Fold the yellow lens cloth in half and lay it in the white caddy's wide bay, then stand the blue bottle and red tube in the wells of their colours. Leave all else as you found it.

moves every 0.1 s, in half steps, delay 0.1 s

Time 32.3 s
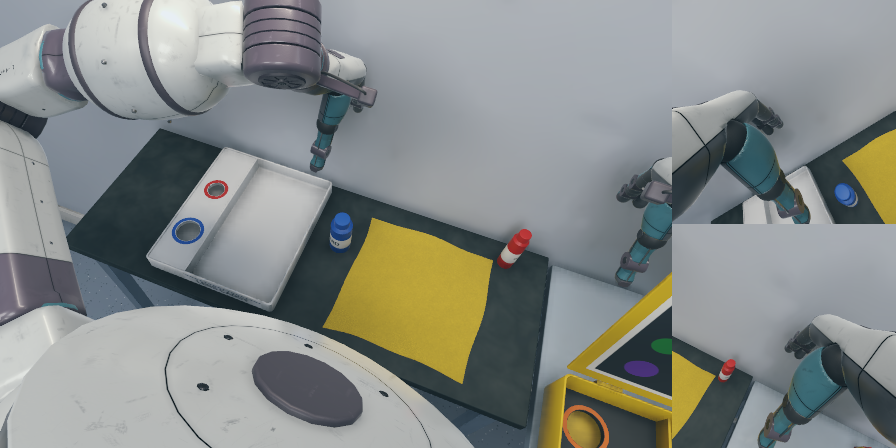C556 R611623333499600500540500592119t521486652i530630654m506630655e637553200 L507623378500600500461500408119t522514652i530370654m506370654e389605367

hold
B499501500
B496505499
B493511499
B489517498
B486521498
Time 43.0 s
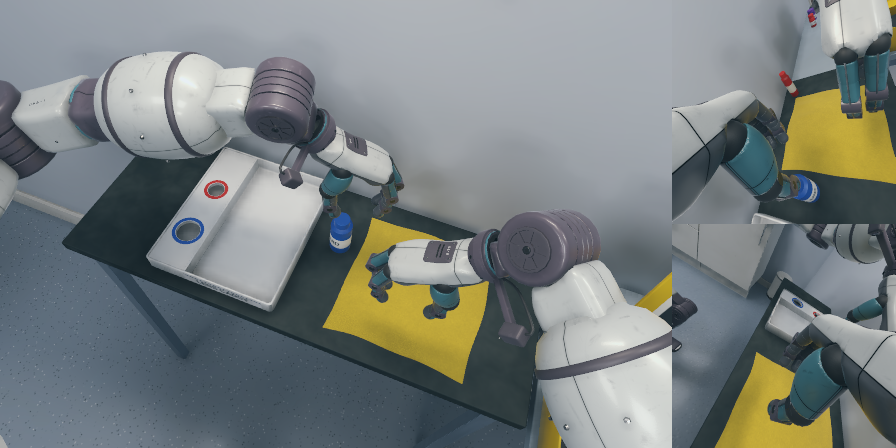C556 R538657321500600499409500542056t522521653i530596655m506598654e594625209 L524653361499600500400499491055t522479653i530404655m506402654e391626370

R507552510500496500500e500510500 L609572496501536497500
R507560508e500512500 L597572495501530497500t500501500
R505560509e499514503 L581570495501526497500
R503558505502498499500 L564564497501518497500
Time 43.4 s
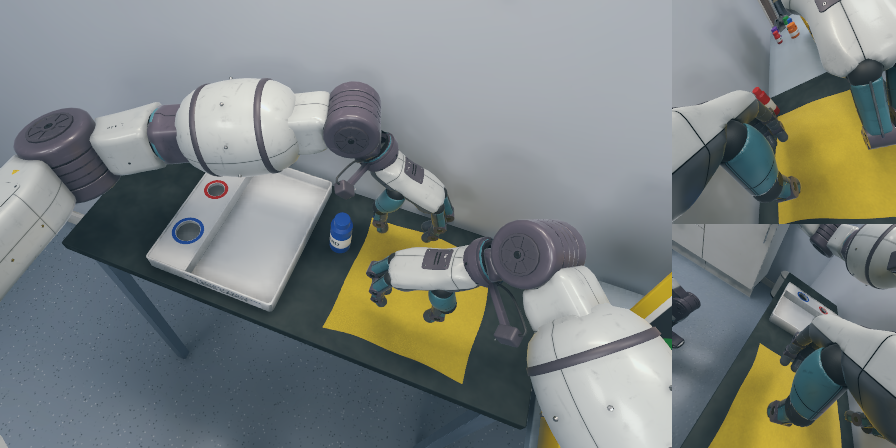C556 R539668323500600499408500540060t521518653i530598655m506599654e594627210 L545668360500600499401500517060t521482653i530402655m506402654e412635365

R502550504 L549554499501512497500
R501540502 L533540498502508499500
R499526503 L521528498502506499500
R500514500 L511512499
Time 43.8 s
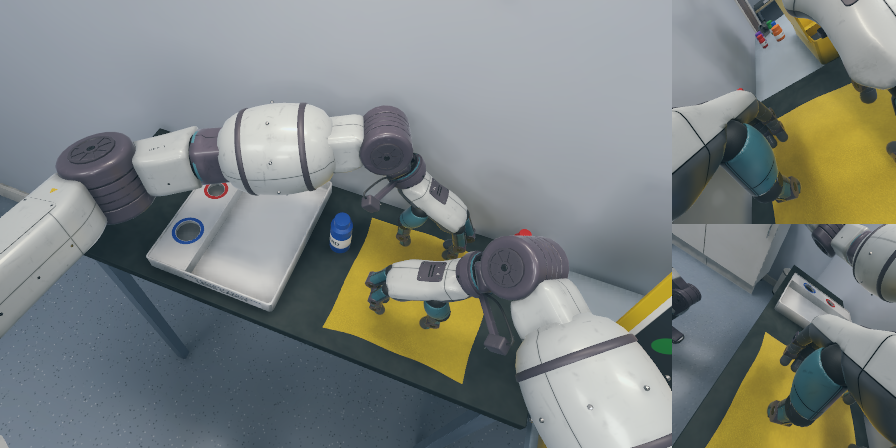C556 R540678324500600500408500539060t521518653i530598655m506599654e593630210 L554678360500600500403500525060t521482653i530401655m506402654e420640362

R500504500
hold
hold
R498504501 L498504501
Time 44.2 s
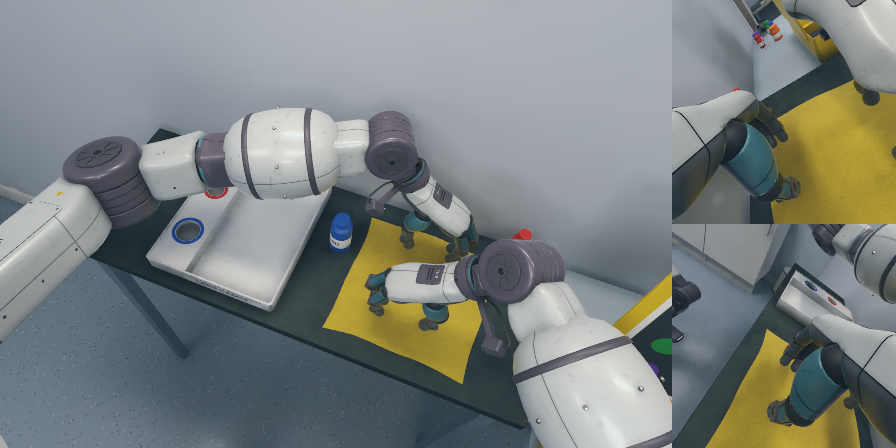C556 R540679324500600500408500539060t521518653i530598655m506599654e593631209 L555679360500600500403500526060t521482653i530401655m506402654e420640361

R495522498 L496522500
R491542496 L492542498
R493546495 L494546497
R496534497500502500500 L495536496500502500500
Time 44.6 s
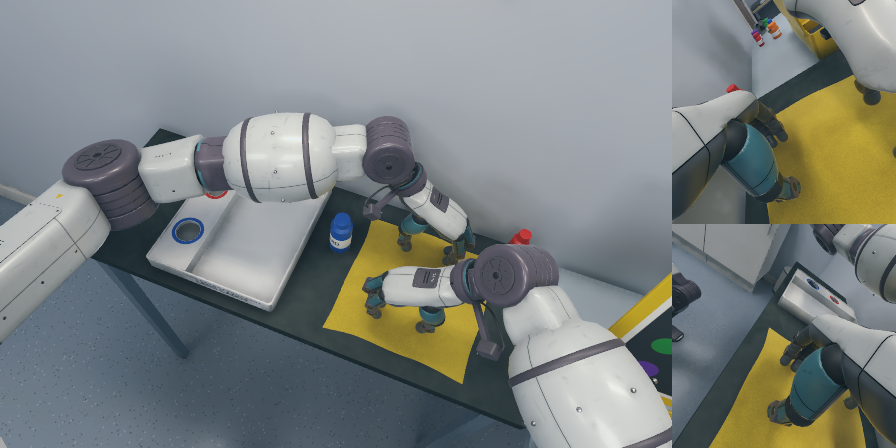C556 R539684323500600500408500539060t521518653i530598655m506599654e593633209 L554684359500600500403500526060t521482653i530402655m506402654e419644361

R499518498 L496520497
L497518499
R501508502 L500514500
R501506502t501499500i501501500 L500510500t501502500
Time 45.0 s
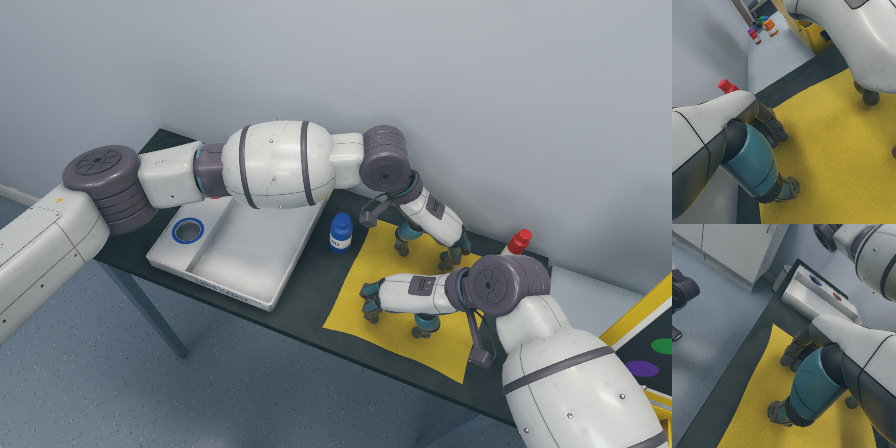C556 R538686323500600500408500540060t521518653i529598654m506599654e593633208 L554686359500600501404500527060t520482653i529401655m506402654e419645361

Lt502502500
Li501501500
Ri501502500 Lt502502501
hold
Ri501502501
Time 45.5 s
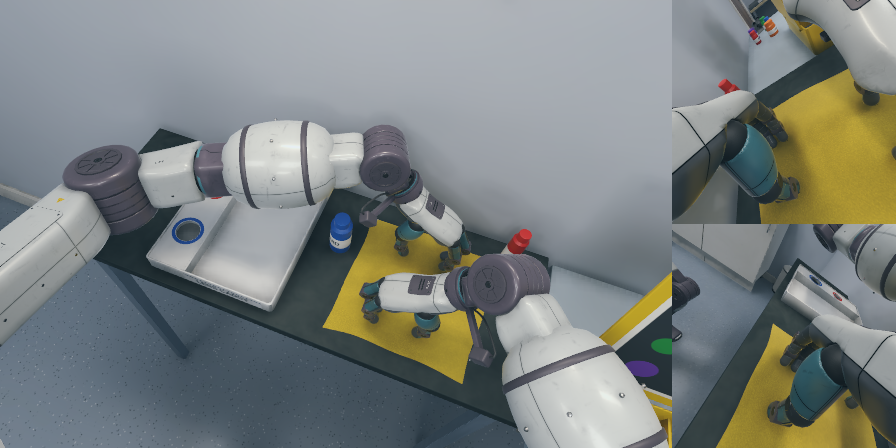C556 R538686323500600500408500540060t521518653i530598654m506599654e593633209 L554686359500600500404500527060t520482653i530401655m506402654e419645361

L500510500
Rt500501500i500499501m500499501 Lt502500500i500502500m500501500
Rt500505500i500495500m500495500 L500508500t501496500i500505500m500505500
hold
R502506499t500505500i500494500m500495500 Lt501495500i500505500m500505500
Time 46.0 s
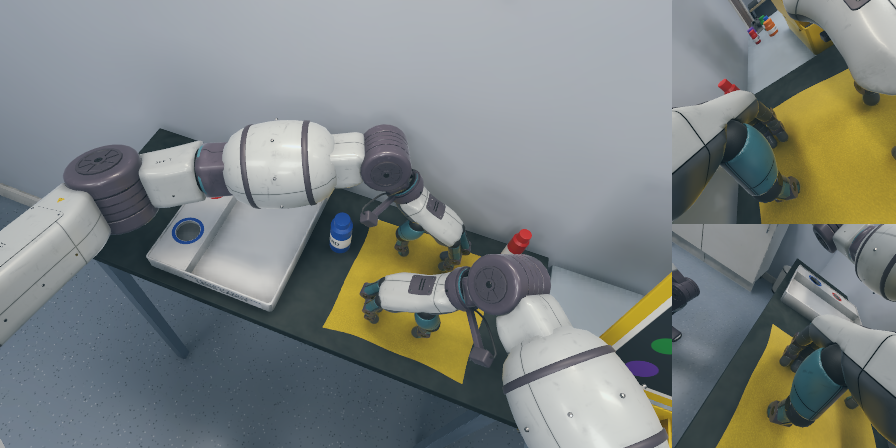C556 R538686323499600500408499540057t521519653i530596655m506596655e593634208 L554686359500600500404500527057t521481653i530403655m506404654e419645361

Rm500495500 L500506500i500505500m500505500
R502504499t500504500i500498500m500495500 Lt501495500i500505500
Rt500504500i500499500m500495500 Li500505500m500504500
Rt500505500m500495500 Lt501495500i500505500m500504500
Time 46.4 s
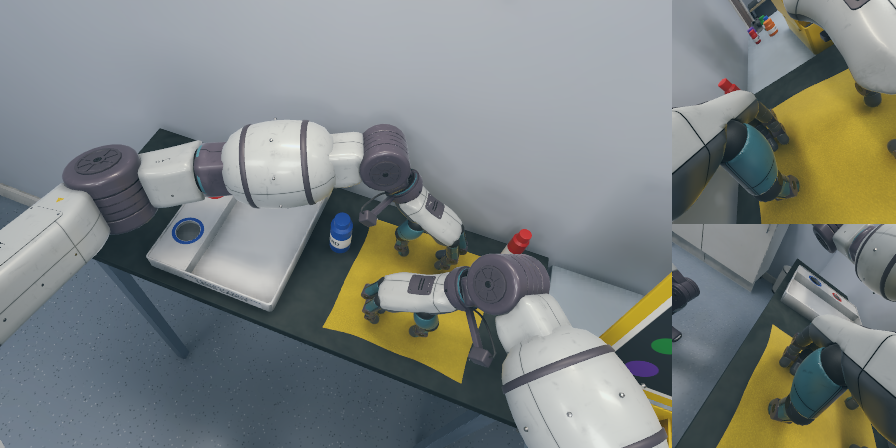C556 R538686323499600500408499540050t521522653i530596655m506590654e593633208 L553686359500600500404500527050t521480653i530409655m506410654e419645361

Rt500505500m500495500 Lt501494500i500506500m500504500
R503506501t500505500m500495500 Lt501493500i500506500m500504501
Rt500505500m500495500 Lt501498500i500506500m500504501
Rt500506499m500495500 Li500506499m500505500
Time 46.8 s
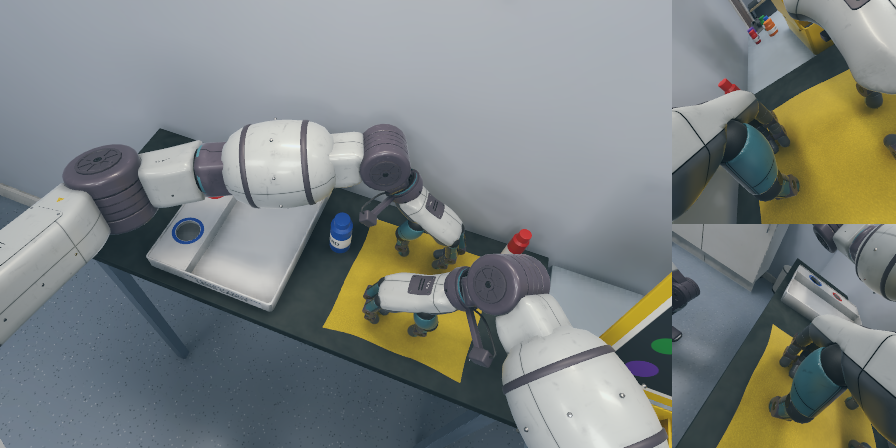C556 R538686323500600500408500540045t521525654i530596655m506584654e593633209 L553686359500600500404500527044t521479654i530415655m506414655e419645361

Rt500506499m500495500 Li500506499m500506499
R502504499t500506499m500495500 Li500506500m500506500
Rt500504500m500495500 Lm500505500
Rm500495500 Li500504500m500505500
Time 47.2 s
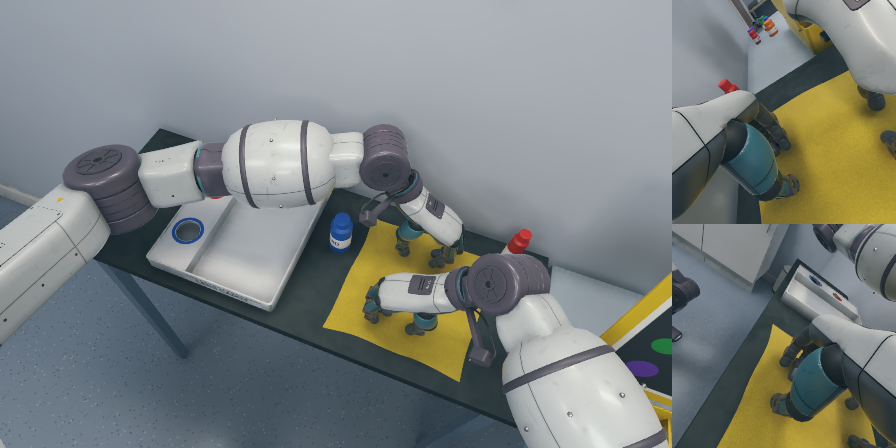C556 R538686323500600500408500540036t521531653i529596655m506578655e593633208 L553686359500600500404500527038t521479654i530422655m506421655e419645361

R503506501t500503500m500495500 Li500506500m500506500
Rt500503500m500495500 Lm500506500
Rt500503500m500495500 Li500505500m500506500
R502504499t500503500m500495500 Li500506500m500503500
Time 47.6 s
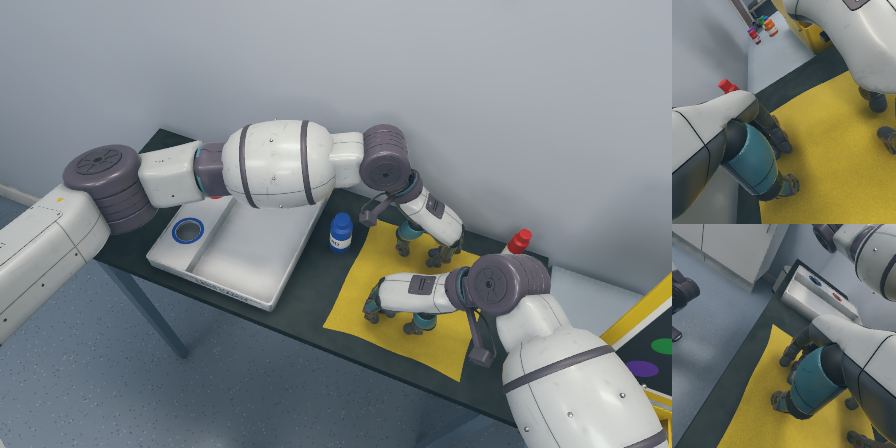C556 R538686323499600500408499540030t522534653i530596655m506572655e593634208 L554686359500600500404500527033t521479654i530427655m506425655e419645361

Rt500503500m500495500 Li500506500m500501499
Rt500504500m500495500 Li500506500
Rm500495500 Li500507499
R503506501t500504500m500495500 Lt501488499i500506498m500502499
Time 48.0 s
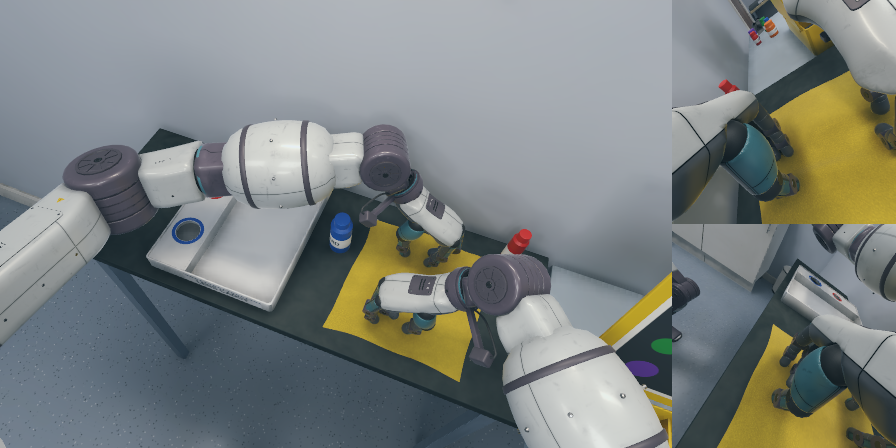C556 R538686323499600500408499540024t522537653i529597655m506566655e593634208 L554685359501600500404501527029t521479654i530432656m506427654e418645361

Rt500504500m500495500 Lt502475496i499514495m500507498
Rt500505500 Lt503463491i499519491m500511496
R500504500t500506499 Lt503463489i499519491m501512496
Rt499507499 Lt502476491i498514493m501510496
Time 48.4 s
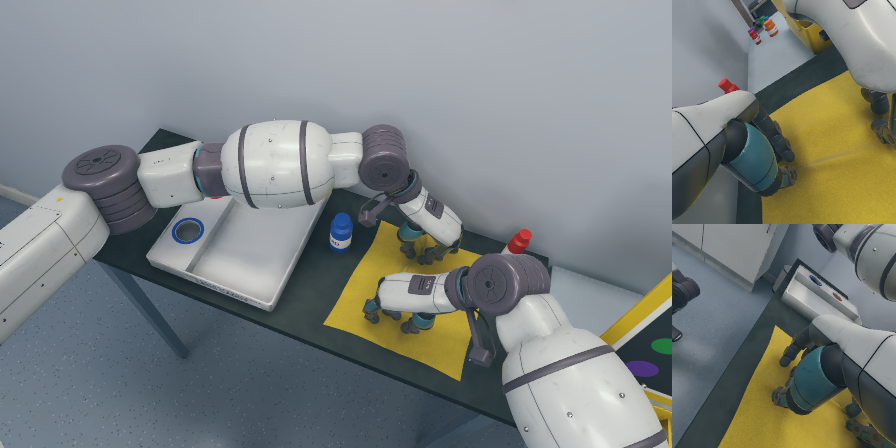C556 R538686323500600500408500540020t522539654i530596655m506561655e593633208 L553686359500600500404500527000t522457650i532446651m506435652e418645361

Rt500508498i500494499m500497498
Rt502518494i500486497m500493496 L501502502t504478492i498517492m500505498
Rt504528488i500478495m501490494 L501504502t505477492m500506499
R503504501t504529487i500480495m501490494 Lm500506499
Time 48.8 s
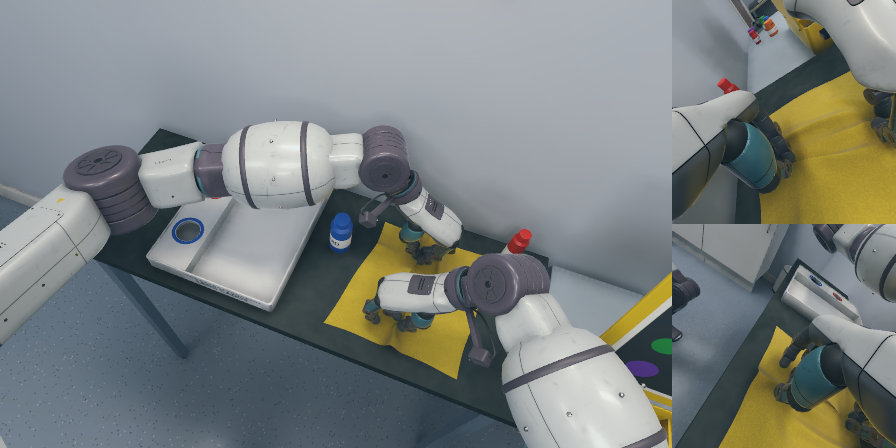C556 R538686323500600500408500540003t522550651i529587653m506559654e593634208 L554686359500600500404500527000t520455650i530444652m507441650e418645361

R503504501t502521490 L500506500t505476491m500505499
Rt500511495 Lt505475491m500505499
R500504500t500511495i500493499 Lt505475490
Rt501512495 Lt505475490
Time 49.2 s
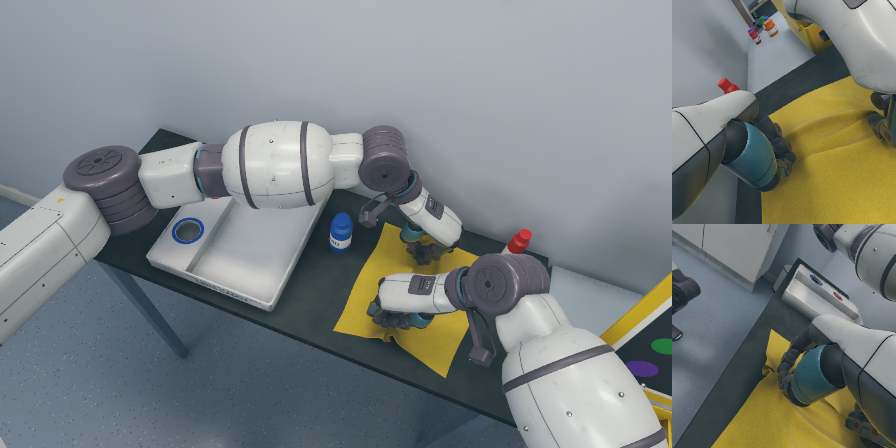C556 R538687323500600500408500540000t524563646i530577651m506555652e593634209 L554686359500600500404500527000t520454651i530444652m506445650e418645361

Ri500491498 L502506499t505474490m501504498
Rt501513494
R500506500
Ri500490497 Lm500505497
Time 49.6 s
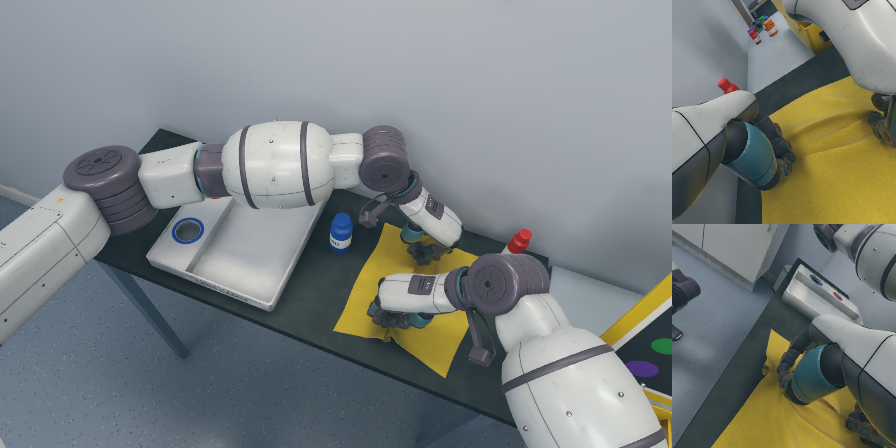C556 R538687323500600500408500539000t524564647i530577652m506554651e593634209 L554686359500600500404500527000t520453651i531444653m507445651e418645361

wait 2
R502500499 L502500499
R502492499 L502494499
R499478498t501513494 L501480502
R499464498 L501466502499500498500
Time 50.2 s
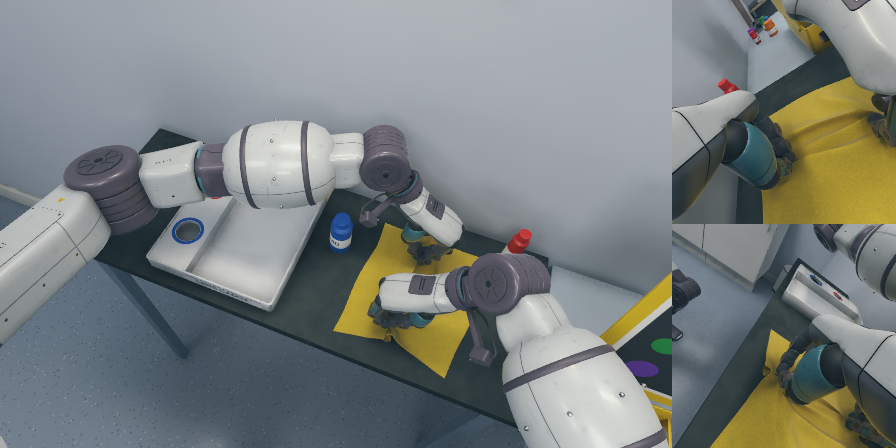C556 R539686323500600500408500540000t524565646i530577652m507552650e593633209 L554685359500600500404500527000t520453651i531444653m508445651e419645361

R499454498501500502500m500498499 L501454502
R500452496 L501454502
R500460496t502512494i499489496 L502460504
R501472497 L502474504
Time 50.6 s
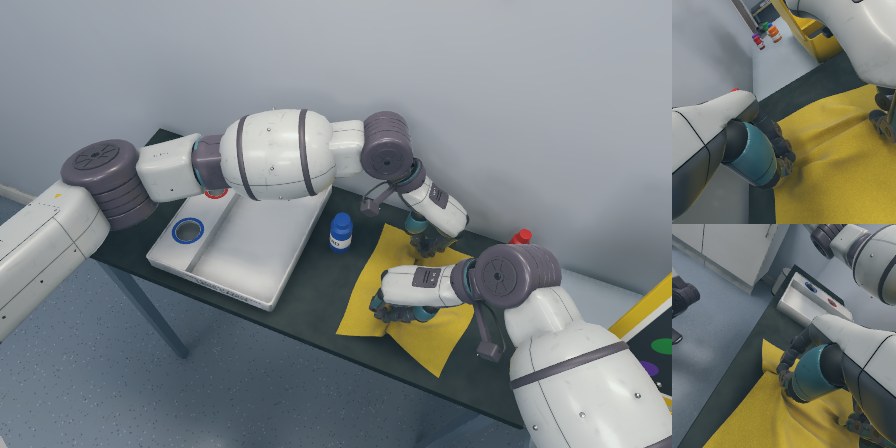C556 R538677322499600500408499540000t523566646i530578653m506551649e593631208 L554677359501600500404501527000t520453651i531443653m508445651e419641362

Li498514492m499502498
L500498500
Rt498483507i500504502m499509505
R500500500t498486507i500501502 L500500500t504481492i499512494m499501499
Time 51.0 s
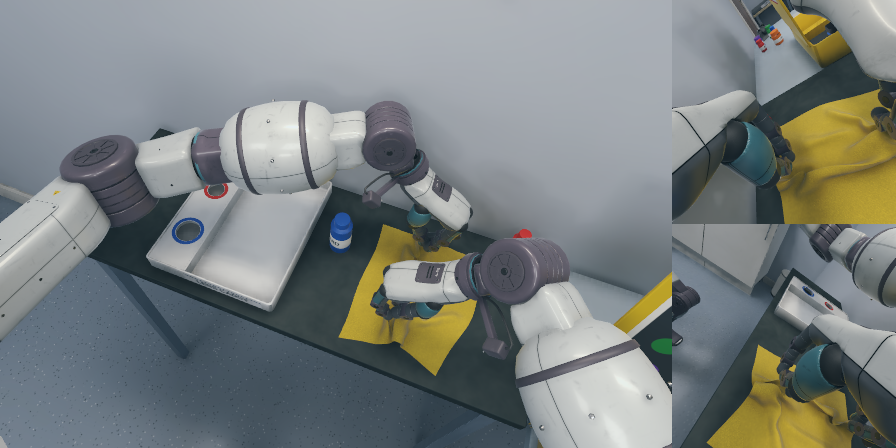C556 R538674322499600500408499540000t523566646i530578653m506551649e593631208 L554674360501600500404501527000t520452651i530441653m507443651e420640362

Lt503489495i500507496m499499500
Rt498486503i500490500m500514502 Lt502494497i500504498m499497501
Rt498485501i500494500m500512501 L498500501t501500499i501497500m499491503
R499502503t499484501i500499500m500514501 L495502503t500514501i501486501m499478504
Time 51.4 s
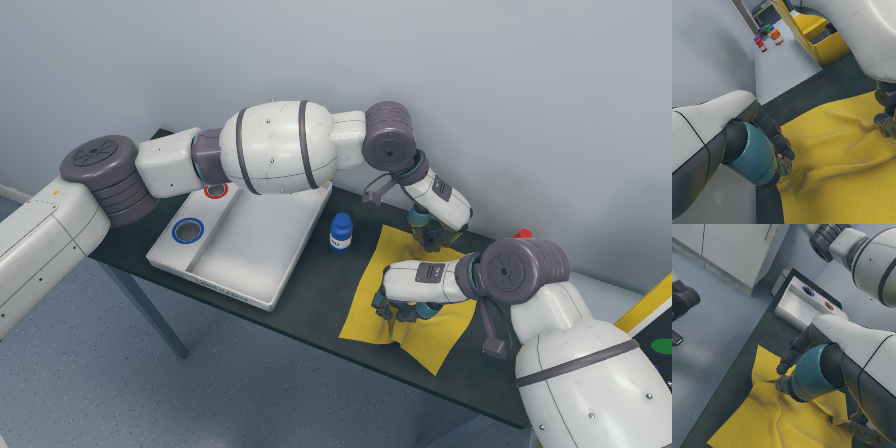C556 R538674322499600500408499539000t522551653i530575655m505564654e593631208 L554674360501600500404501527000t520452650i530440653m506441652e419640362

R497504504t500487500i500508500m500515500 L490502503501500502500t500524502i501473503m499473503
R497504504t500488500i500511500m500515500 L488502502t500523502i500472502m501480500
R497504504t500488500i500512500m500514500 L486500503501500502500i500480501m501485500
R497504504t500488500i500511500m500512500 L484502504499500503500t501505501
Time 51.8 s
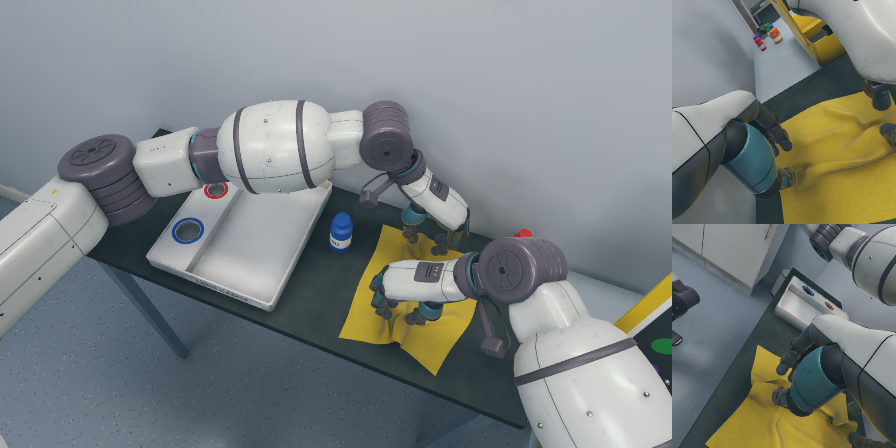C556 R538675323499600500408499539027t521535653i530582655m506582654e593631209 L552674360500600500404500527040t520474652i531413655m505415654e418640362

R496504505t500488500i500511500m500512500 L487502505i500497499m500495500
R497506504t500488500i500511500m500512500 L488504504501500502500t501499501
R498508501t500491500i500508500 L492506502i499500500
R498510501 L496508500501500502500
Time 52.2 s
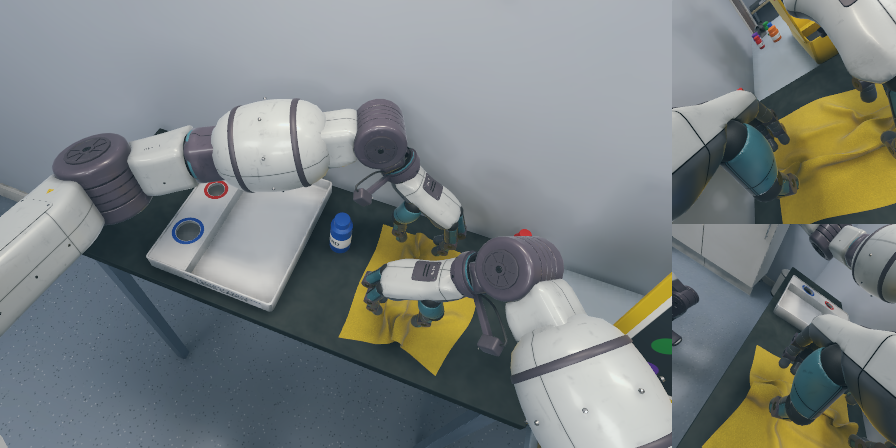C556 R537676324499600500408499539056t521520653i530596655m505597654e593632210 L549675361499600501404499527048t521476653i531408654m505408654e416640363

R500510500 L497510499i499501500
R500510500 L500510500t500499500
R500510500 L500512500
R500510500 L502512499
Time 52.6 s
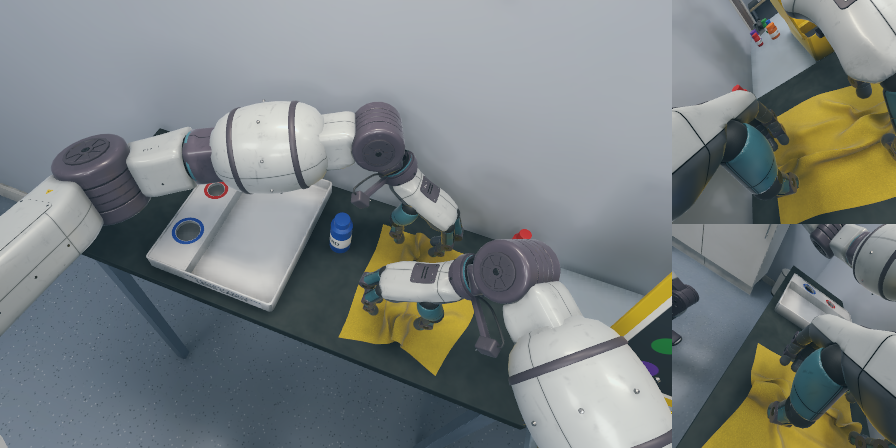C556 R537678324499600500408499540062t521517653i530599655m505599654e593632210 L549677361498600501404498527047t521476653i530409655m505408654e416641363

R500510500 L500510500
R500508500 L500506500
hold
hold
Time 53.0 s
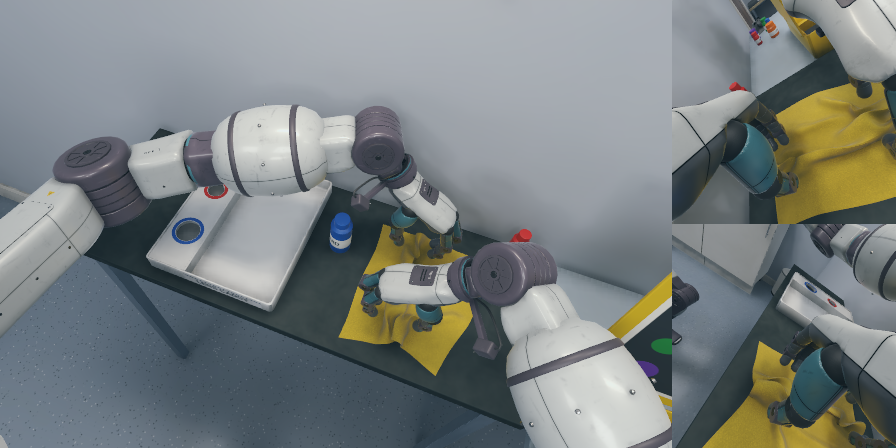C556 R537680324499600500408499540062t521517653i530599655m505599654e593633209 L549679361498600501404498527046t521475653i530409655m505408654e416642363

L500500500
hold
R501502502 L500502500
R501518502 L500518500
R500536500 L500536500
R500540500 L500542500
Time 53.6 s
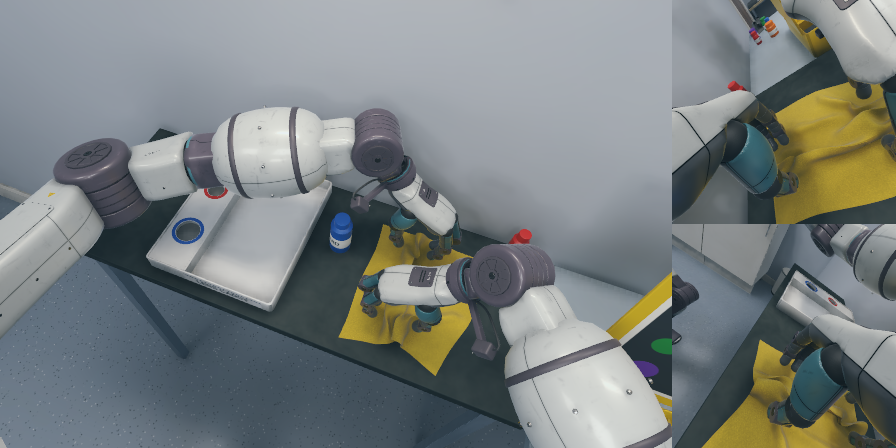C556 R537683324499600500408499539062t521517653i530599655m505599654e593634209 L549682361498600501404498527046t521475653i530409655m505408654e415644362

R500532500 L500534500
R500520500 L500520500
R501512497 L498512501
R502510499i500501500
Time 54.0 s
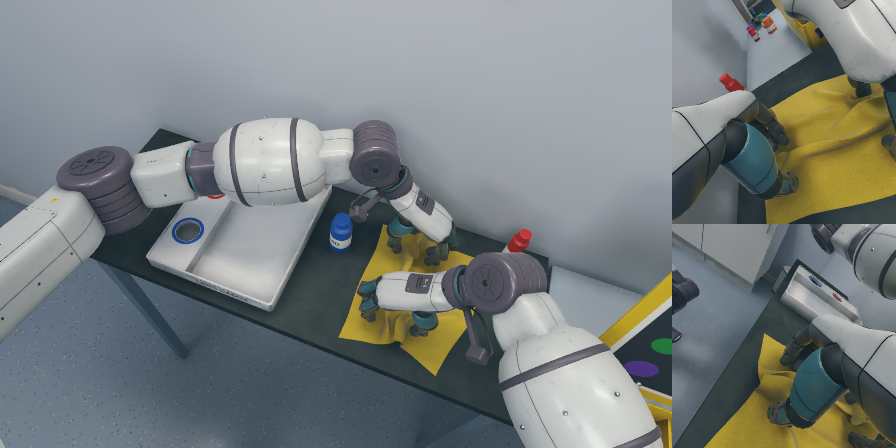C556 R537686324499600500408499540062t521516653i530598654m505599654e593635209 L549686361499600501404499527046t521475653i530409654m505408654e415647362

R502508499 L500510500
L500508500
Lm501501501
Rt502500501m501500501
Lt501501500
hold
R500508500
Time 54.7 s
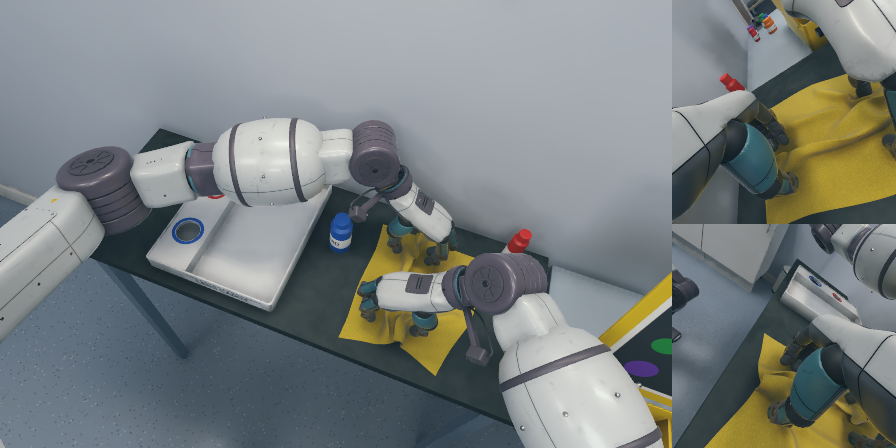C556 R537686324500600501408499540062t521517654i530599654m506599655e593635209 L549686361499600501404499527046t522475653i530409654m506409655e415647362

Li501499501
R502506499
R502506499t502499500i500501500m500502500 L500508500498500501500t500501500i500497501m500499500
Rt502494500i500505500m500506500 L500508500t500505500i500493500m500495500
Rt502489499i500508500m500511499 Lt500508500i500488500m500490500
Rt502484499i500510500m500516499 L500506500t500513500i500483500m500485500
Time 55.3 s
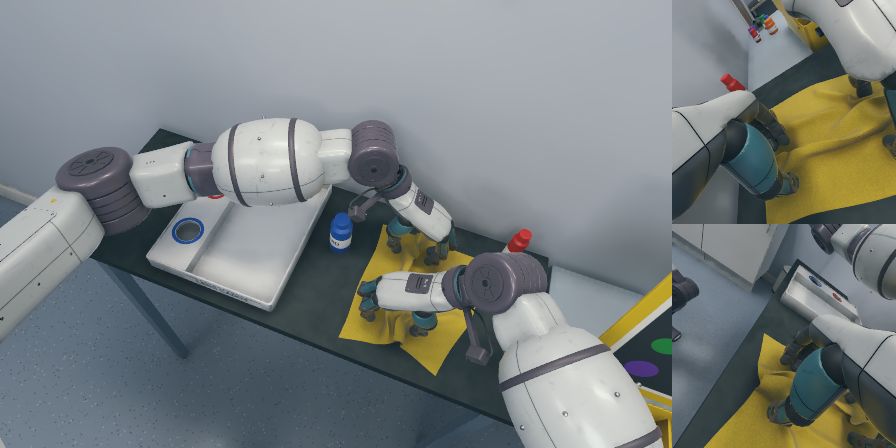C556 R537686324500600500408499539065t521516654i530602655m506601655e593636209 L549686361500600500404500527049t522477653i530408655m506407655e414647362

Rt502480499i500511500m500518499 Lt500516500i500481499m500483500
Rt501483499i500509500m500516499 Lt500514499i500484498m500485499
Rt500488499i500509500m500509500 L502506499t500505500i500489499
Rt499500500 Lt500498500i500499500m500492500
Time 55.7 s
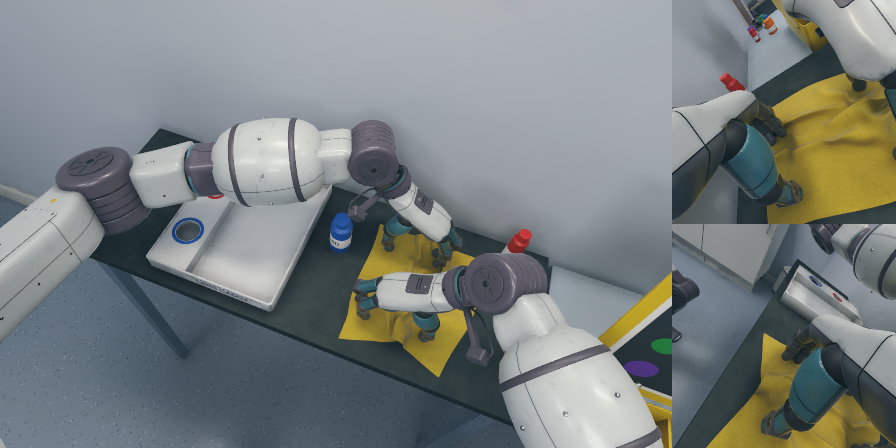C556 R537687324499600500408499540101t523495652i530612655m506621653e593636209 L549686361499600500404499527083t522493653i530388654m506393653e415647362

R498506501499500498500t498507501i500499500m500498501 L500506500500500500500t500492500i500506501m500499501
Rt499516502i500491500m500493501 Lt501483500i500515501m500506501
Rt500524502i500484500m500490501 Lt501473498i500520500m500511500
R503506501t501525501i500484500m500489501 Lt502472497i500519499m500512499
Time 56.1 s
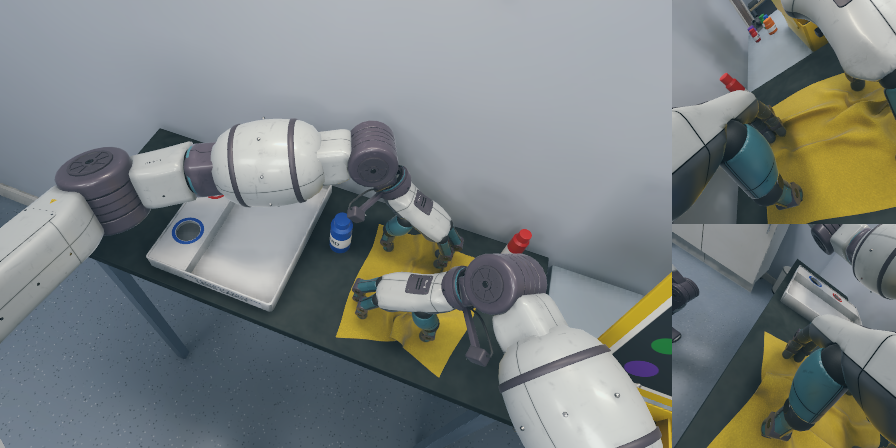C556 R537687324499600500408499540093t522501653i530609655m506620654e593636209 L549686361500600501404500527072t521486653i530394655m506393654e414647362

Rt501520500i500491500 Lt501481497m500508499
Rt500507500i500502501m500498500 Lt500500501i500503500m500499500
R498508501t500486500i500519501m500509500 Lt499524504i500487502m500487502
R498506501t500474499i500526500m500516500 Lt499535503i500478501m500480502
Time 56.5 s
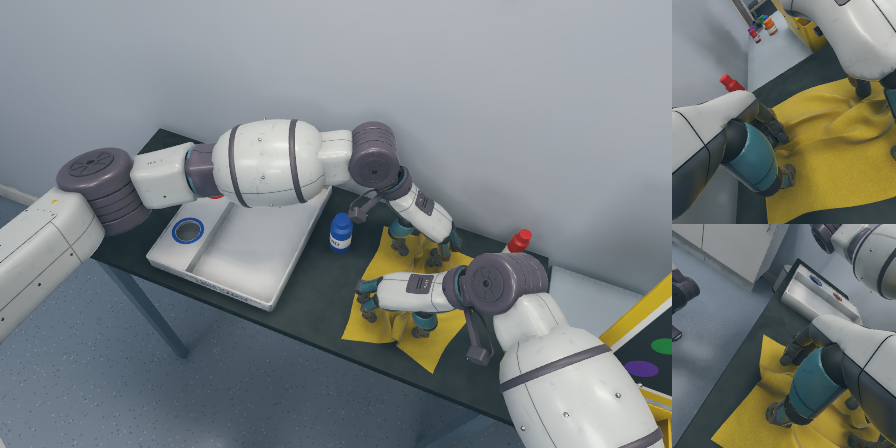C556 R537686324500600500408500539071t522515654i530599655m506613655e593635209 L549686361500600500404500527043t523466652i530405654m506401653e414647362

Rt500474498i500530498m500516500 Lt499536501i500475500m500483501
Rt500483497i500522495 Lt499534498i500486499
Rt500490497i500514495 Lt500528496i500495499
Rt500497499i500503499m500504500 Lt500517496m499497500
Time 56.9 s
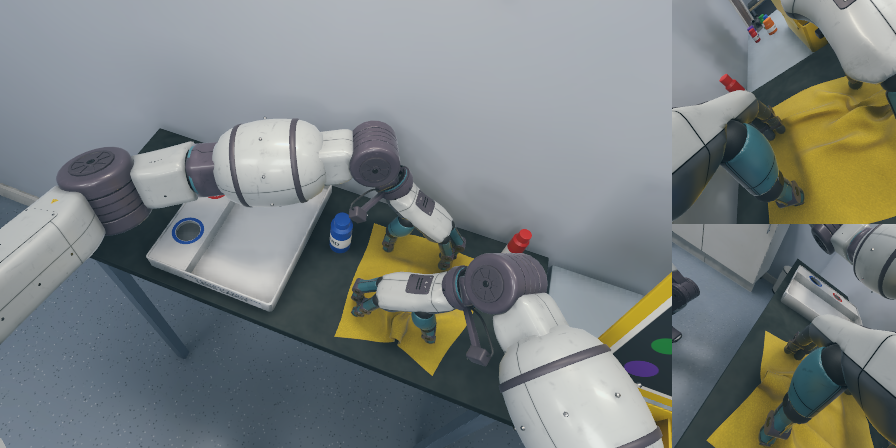C556 R537687324499600500408499540119t521487652i530630653m506627655e593636209 L549686361500600500404500527103t521505653i530381655m506383654e414647362

Ri500499500m500505499 Lt500498500i500501500m499501500
Ri500497501 L501506502t500486503i500504501m499503500
Rt500501500m499505499 Lt500479504i500507501m500505500
Lt500495501i500499500m499498501
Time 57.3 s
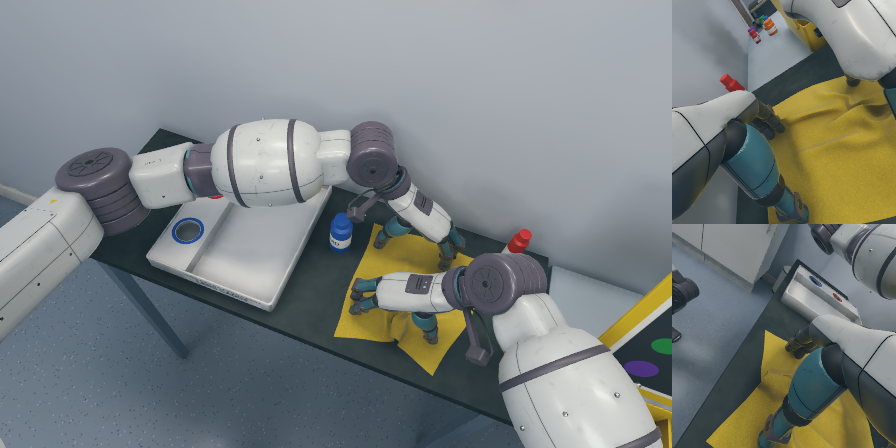C556 R537687324499600500408499540119t522486652i530631653m506630654e593636209 L549686361500600500404500527102t521505653i530383655m506383654e414648362

hold
Li500495499m499496500
Rm500501500 Lt500502499i500498499m499495500
hold
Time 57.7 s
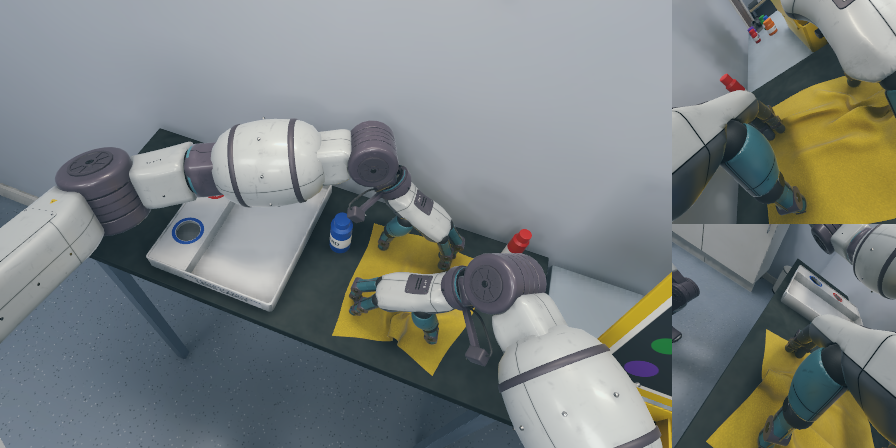C556 R537687324499600500408499539119t522486652i530630653m505632654e593636209 L549686361500600500404500527101t521503653i530380654m506383654e414647362

Li500501500m499495500
Rm500500501
Lm500495500
Lm500495500
hold
Rm500499500
Lm500495501
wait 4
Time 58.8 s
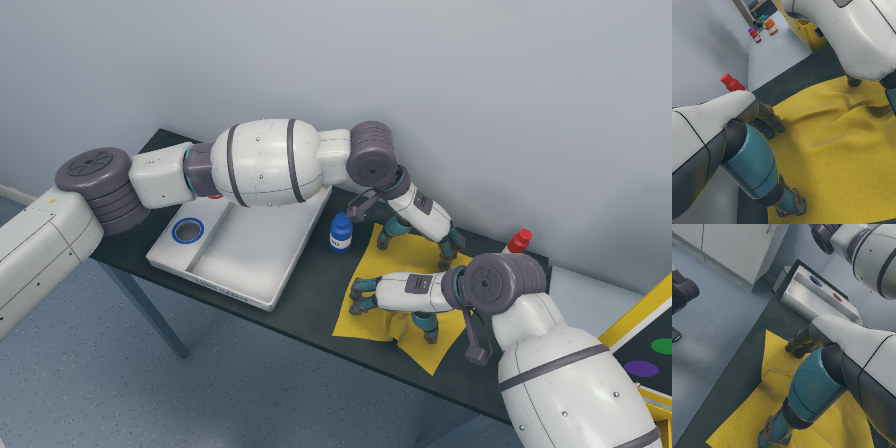C556 R537687324499600500408499540119t522486652i530630653m506631654e593636209 L549686361500600500404500527102t521503653i530381654m506380655e414648362

Rm500499500 Lm499496500
hold
Rm501498500
hold
hold
Rm500498501
hold
Rm500497501
Lm500497500
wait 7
R503504501m500496500
R503506501499500498500 L500506500500500500500
R502508499 L500508500499500498500
Rm500496501
R500506500 L499508503t500499501m500499500
